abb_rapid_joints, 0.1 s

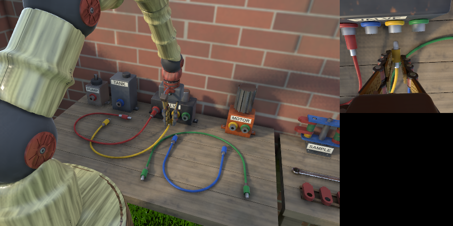R joints 5 43 24 77 0 32 -5, 701 -55 65, 6 0 -100, 0 -100 0, 18. Torso joints 352. Base. Camera -181 -309 693, 81 24 -54, 31 -95 4
MoveAbsJ [4.8,42.7,24.2,77.4,0.4,31.7,-5.3], vmax, fine, tool0;
g_MoveTo 17.8;
Set_torso [352.1];
Set_base [0.0,0.0,0.0];

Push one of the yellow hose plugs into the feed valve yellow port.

MoveAbsJ [4.7,44.1,23.5,75.6,0.4,32.8,-5.2], vmax, fine, tool0;
g_MoveTo 9.1;
Set_base [-0.1,0.0,0.0];
